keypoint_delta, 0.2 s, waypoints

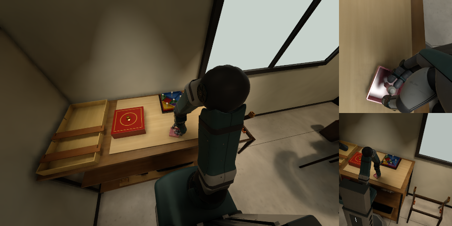R 39 670 431, -52 80 31, 69 60 -41, 23, tips 15 27 124, 24 66 126, 7 65 125. Base. Camera 731, 0 75 66, 100 0 0

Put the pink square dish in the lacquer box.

R501501501507506496493494504t501505500i500494500m500496500 B500500500
